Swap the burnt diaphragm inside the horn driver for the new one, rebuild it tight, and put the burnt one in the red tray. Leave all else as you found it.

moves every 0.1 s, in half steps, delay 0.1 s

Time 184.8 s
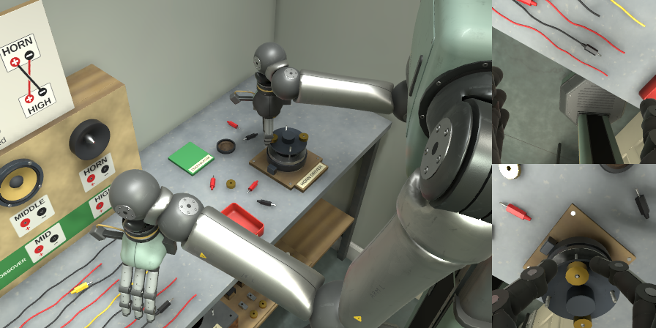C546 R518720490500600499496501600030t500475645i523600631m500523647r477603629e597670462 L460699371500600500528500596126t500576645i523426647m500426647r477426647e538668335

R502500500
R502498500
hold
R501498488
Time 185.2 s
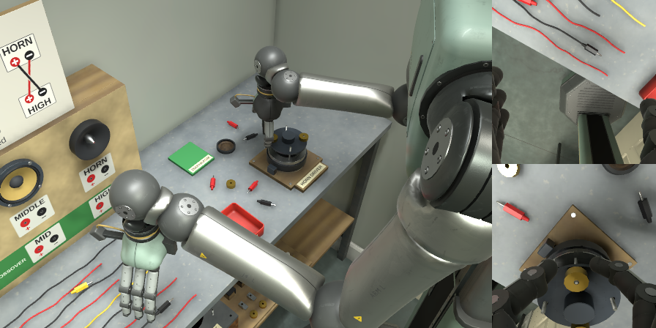C546 R518722490500600499494501600030t500475645i523600631m500523647r477603629e597670460 L460699371500600500528500596126t500576645i523426647m500426647r477426647e538668335

R497498468502502500500
R519498468
R563500487
R570500518500500500500e551496490
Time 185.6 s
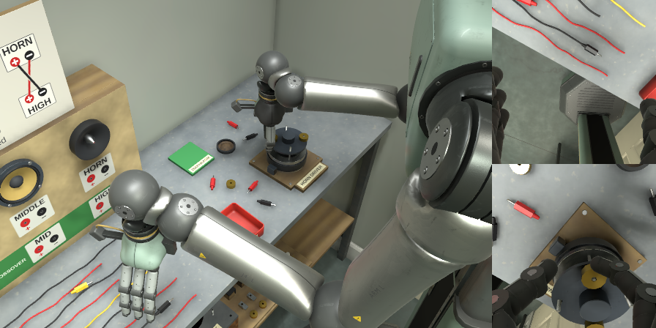C546 R519721485499600501494499600035t500475645i523600631m500528648r477603629e599670461 L460699371500600500527500596126t500576645i523426647m500426647r477426647e538668335

R548502548m500489498e510500497
R491496555m500491498e459504510
R440498529m500497499e431504518
R435500487e445502517
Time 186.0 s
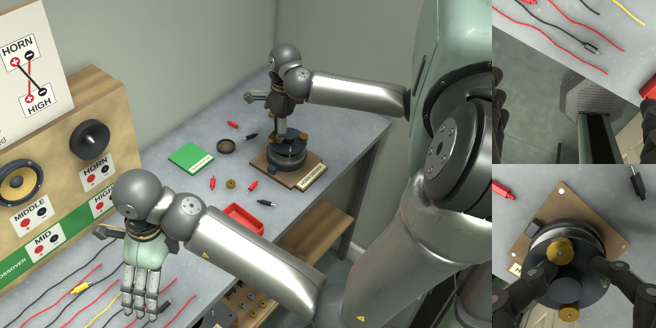C546 R525722494500600500494500600033t500472645i523600631m500523646r477603629e602670460 L461698371499600500528500596126t500576645i523426647m500426647r477426647e538669335

R460498457t500507499m500501500
R514500453
R564498475t500502500
R569496510
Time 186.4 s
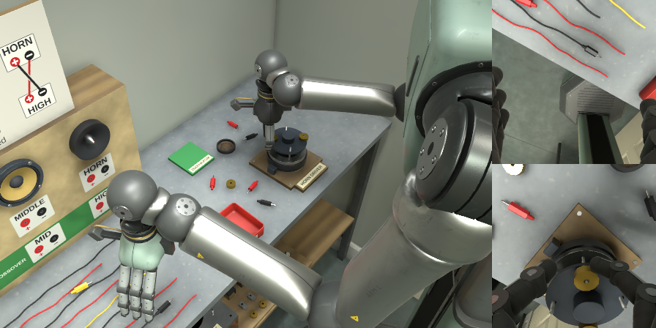C546 R520722487500600501494499600034t500475645i523600631m500526647r477603629e599670462 L459699371500600500528500596126t500576645i523426647m500426647r477426647e538669335

R540500541m500493499
R488498547
R440500523
R435500487
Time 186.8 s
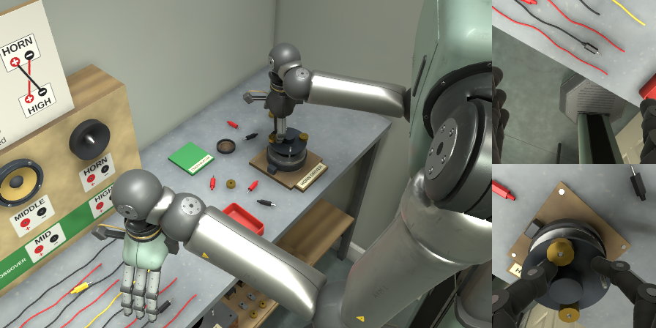C546 R525722494500600500494500600034t500472646i523600631m500524646r477603629e602670460 L461699371500600500528500596126t500576645i523426647m500426647r477426647e538669335

R462498459
R516500450t500505499
R564496475t500502499
R567496510t500501500
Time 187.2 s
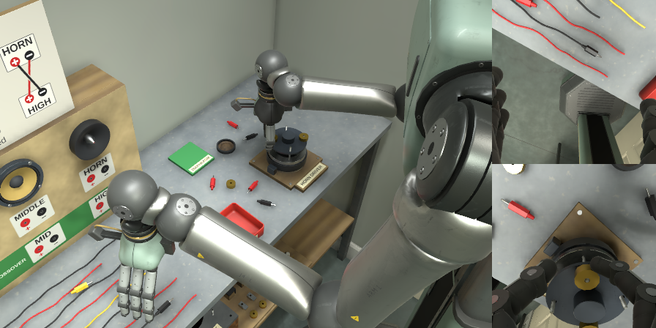C546 R522722487500600501494499600038t500475645i523600631m500531648r477603629e602670461 L460699371500600500527500596126t500576645i523426647m500426647r477426647e538669335

R542500543
R486498547m500495499
R438500523m500498500
R437500487m500499500
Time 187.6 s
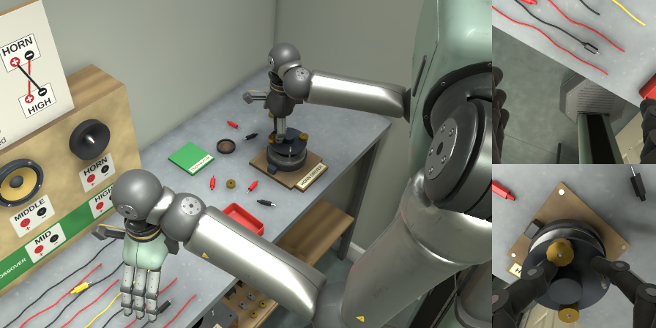C546 R525722494500600500494500600034t500471646i523600631m500524647r477603629e602670459 L461698371500600500528500596126t500576645i523426647m500426647r477426647e538669335

R462496459e485498515
R516500450t500505499e529496506
R564498475t500502499
R569496510
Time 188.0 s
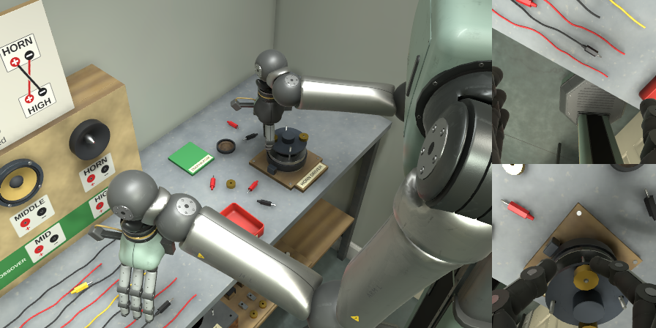C546 R520722487500600501494499600034t500474645i523600631m500526647r477603629e599670462 L459699371500600500528500596126t500576645i523426647m500426647r477426647e538668335

R542500543
R486498547
R440500521
R435500495
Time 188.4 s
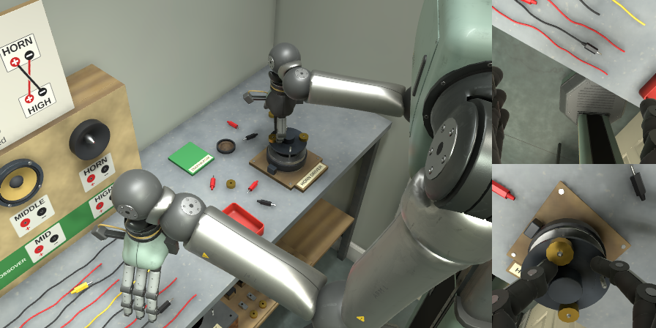C546 R525722494500600500494500600034t500471645i523600631m500524647r477603629e602670460 L461698371500600500528500596126t500576645i523426647m500426647r477426647e538668335

R462496483t500507499
R506500475
R535500487t500502500
R536500497500478502500i500502498m500499500
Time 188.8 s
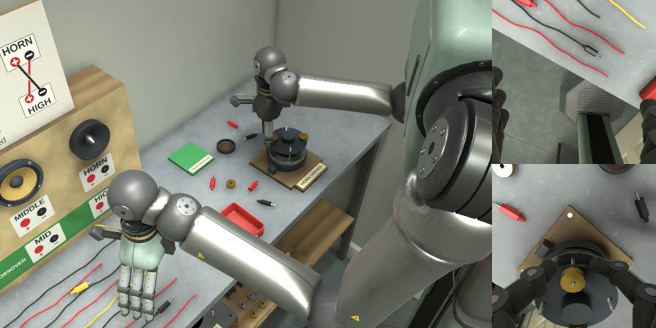C546 R519722490501600500494500600031t500475645i523600631m500523647r477603629e597670462 L459699371500600500528500596126t500576645i523426647m500426647r477426647e538668335

R518498498500442500500t500501500
R502498498500418500500t500503500m500496500
R498500498500410500500t500505500i500503497m500495500
R500500498500430500500m500495500
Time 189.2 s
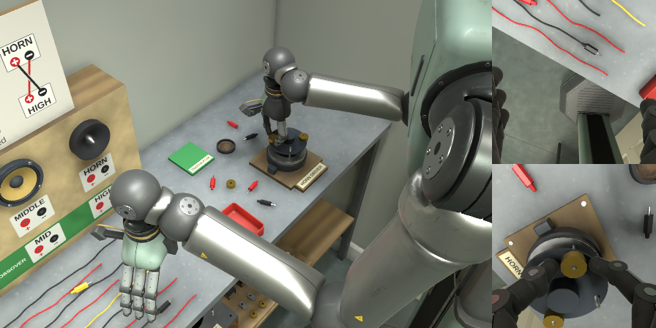C546 R522722490500600500451500587027t500476645i523599632m500521647r477603629e601670457 L460699371500600500528500596126t500576645i523426647m500426647r477426647e538668335

R504498500500466500500t500505500m500495500
R504498500500492500500t500501500m500498500
Rt500512496i500502498m500481493r500497503
Rt500522490i500499501m500466482r500494505
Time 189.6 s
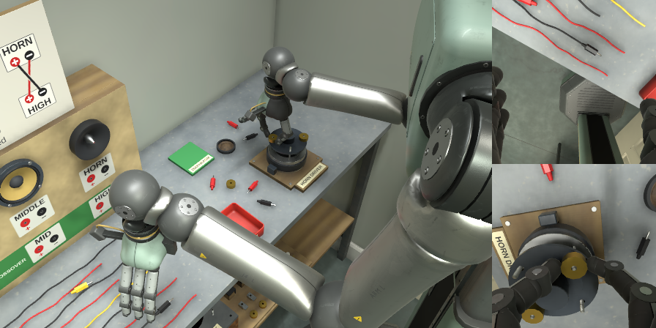C546 R522722490500600500431500573022t500479645i523599632m500519647r477603629e601671454 L460699371500600500528500596126t500576645i523426647m500426647r477426647e538668335

Rt500517493i500495504m500473487
R502498500500504500500t500512495i500493505m500480491r500494505
R502498498500520500500t500514494i500493505m500478490r500494505
R502498498500546500500t500516493i500494504m500474487r500494505
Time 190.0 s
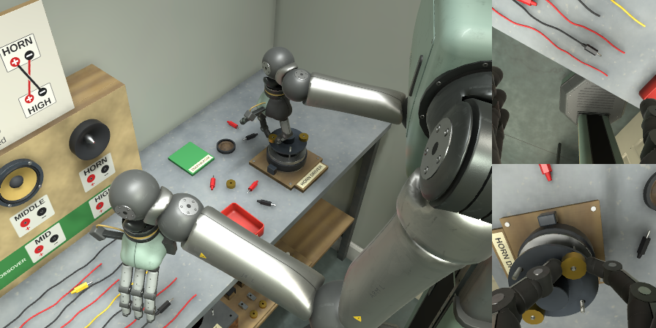C546 R522723490500600500434500575019t500480645i523593637m500517646r477597634e601671454 L460699371500600500528500596126t500576645i523426647m500426647r477426647e538668335

R502498500500566500500t500511496i500493504m500482493r500493505e496498528
R502498500500574500500t500510497i500494504m500483493
R502498498500572500500t500512496i500495503m500481492
R502498498500572500500t500515494i500495503m500477489r500497502
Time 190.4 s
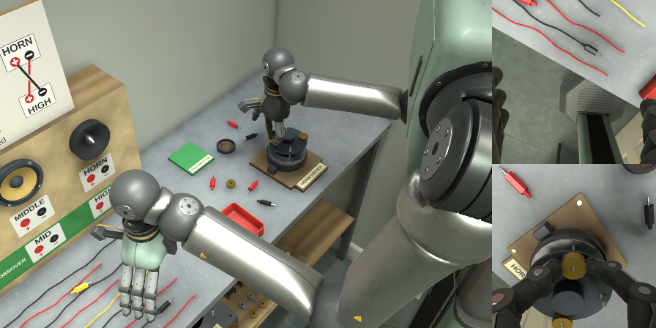C546 R522723490500600500477500597018t500480644i523586641m500517646r477589640e601670458 L460699371500600500528500596126t500576645i523426647m500426647r477426647e538669335

R502498498500572500500t500518493i500498501m500473487r500497502
R502498498502574500500t500520491i500498501m500470484
R500498498502572500500t500522490m500467482
R500498500500572502500t500523488i500499500m500464479
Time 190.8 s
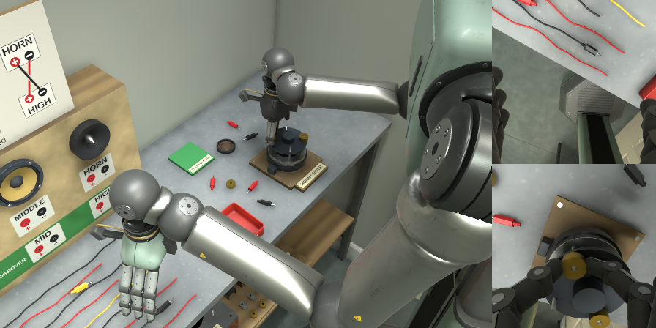C546 R523723490500600501531499595017t500481644i523583643m500517646r477587642e600669463 L460699371500600500528500596126t500576645i523426647m500426647r477426647e538669335

R502496500500558502500t500523489i500499500
R502496498500528500500i500498501m500465480e496498502
Rt500512496i500499500m500481492
R502496498500498500500t500499500i500501500m500499500
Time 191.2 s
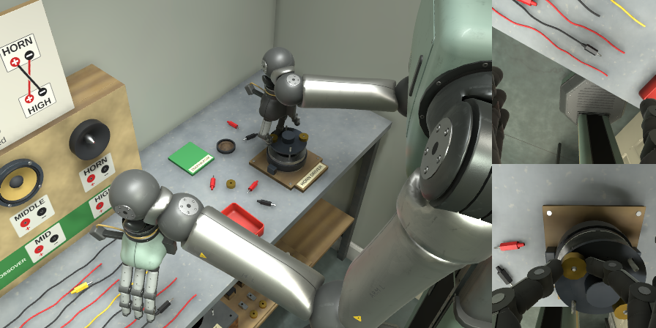C546 R523723490500600500560500580017t500482644i523581644m500517646r477586642e599669466 L460699371500600500528500596126t500576645i523426647m500426647r477426647e538669335

R502498500500496500500m500501500
Rt500499500
R500498498500498500500
Rt500499500m500501500
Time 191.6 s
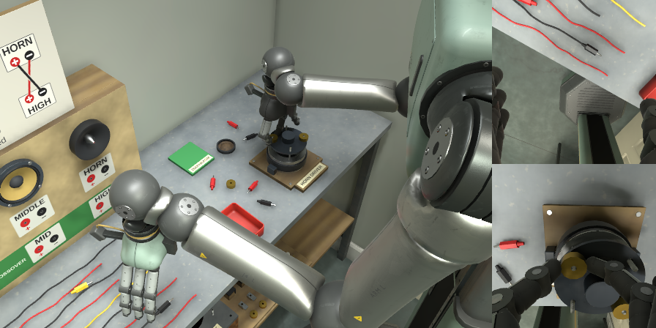C546 R523723490500600500558500581022t500479645i523583643m500519647r477586642e599669465 L460699371500600500528500596126t500576645i523426647m500426647r477426647e538668335

R502498500500498500500t500496500m500503500
Rm500503499
R502498498500478500500
R502498498500444500500t500499500i500509494m500502500r500507495
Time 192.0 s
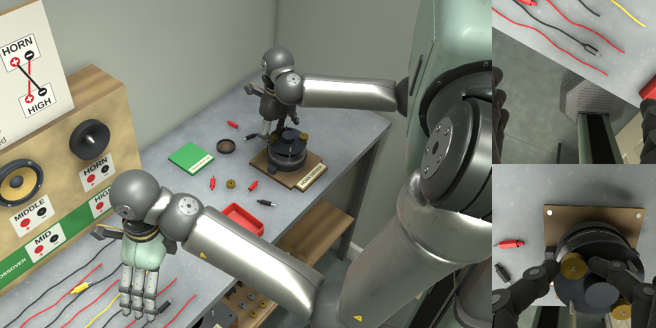C546 R522722491500600500556499583027t500476645i523583643m500521646r477586642e599669465 L460699371500600500528500596126t500576645i523426647m500426647r477426647e538668335

R502498498500420500500t500499500i500514491r500508494
R502500498500414500500i500515490r500509494
R502498498500412500500t500501500i500513490m500499500r500512490
R502498500500412500500t500504499i500506495m500493498r500507495
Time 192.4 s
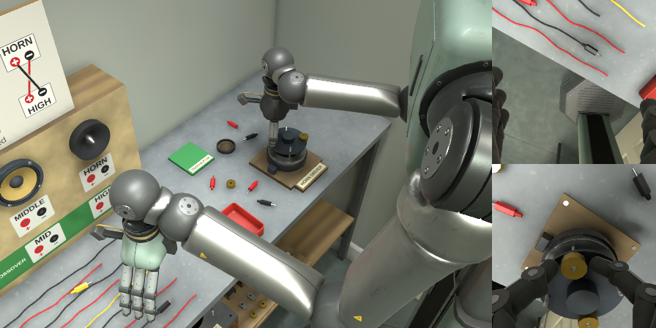C546 R522723490500600500500500600029t500475645i523596635m500523646r477594636e600670460 L460699371500600500528500596126t500576645i523426647m500426647r477426647e538668335

R502498500500410500500t500502500i500505496m500498500r500507494
R502500498500408500500t500504500m500496500
R502498498500432500500t500501500m500498501
R502498500500470500500t500505499m500492498r500500499
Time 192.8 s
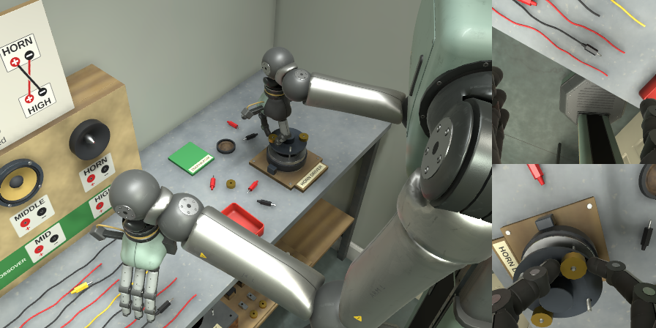C546 R522723490500600500438500578024t500478645i523601630m500520646r477602630e601671454 L460699371500600500528500596126t500576645i523426647m500426647r477426647e538668335

R502498500500510502500t500516494i500498502m500476489r500496503
R502498500500548502500t500526488i500494505m500462478r500494505
R502498498500568500500t500528486m500460475r500494505
R502498498500574500500t500529485i500493505m500459474r500494505
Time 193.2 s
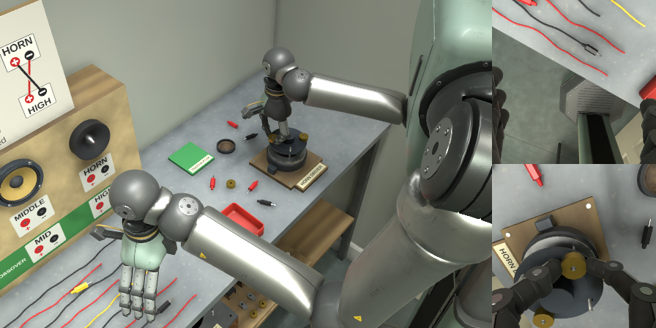C546 R522723490500600500450500587019t500480644i523599632m500517645r477598632e601671453 L460699371500600500528500596126t500576645i523426647m500426647r477426647e538668335

R502498498500574500500i500494505m500459475r500494505
R502498500500572500500t500527486i500493505r500493505
R502498500500574500500i500493504r500493504
R502496498500574500500i500495503r500493504
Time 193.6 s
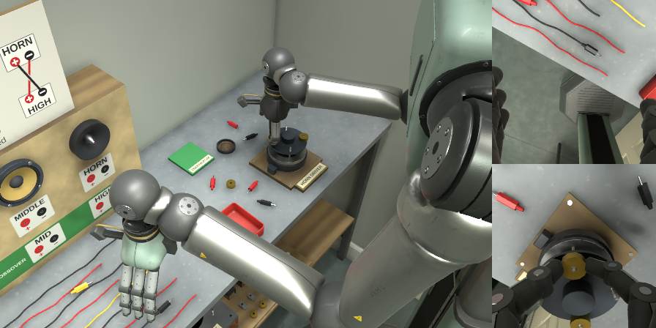C546 R523723490500600500511500599017t500481643i523589640m500516645r477590639e600670459 L460699371500600500528500596126t500576645i523426647m500426647r477426647e538668335

R500496498500572500500r500493504
R500498498500572500500r500493504
R502498498500558500500r500493504e492496525
R502496498500528500500
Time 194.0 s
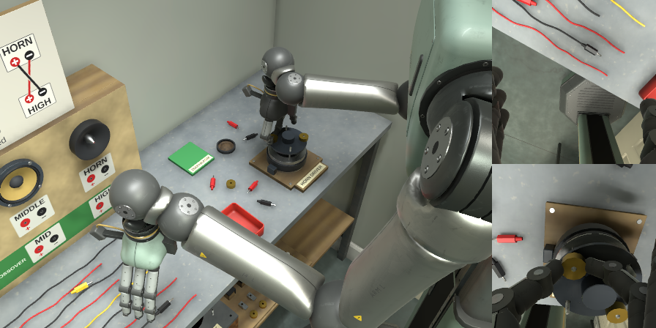C546 R522723490500600500554500584017t500482643i523584643m500516645r477583643e600669463 L460699371500600500528500596126t500576645i523426647m500426647r477426647e538668335

hold
R502498498500502500500
hold
hold
R502496498500498500500t500514494i500503499m500478490
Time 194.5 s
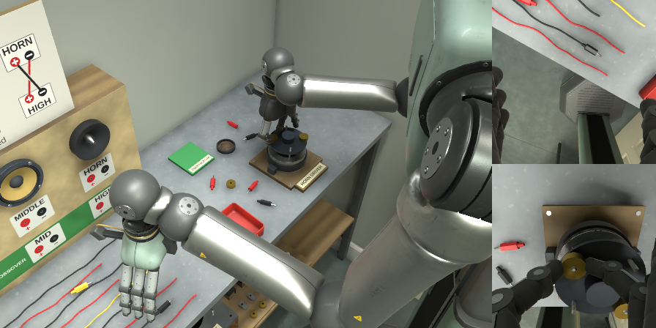C546 R522723490501600500560499580017t500482643i523584643m500516645r477579645e599669465 L460699371500600500528500596126t500576645i523426647m500426647r477426647e538668335

R502496498500496500500t500499500i500501500m500499500
R502498498500496500500m500501500
R502498498500490500500i500498501
R502498498500460500500t500499500
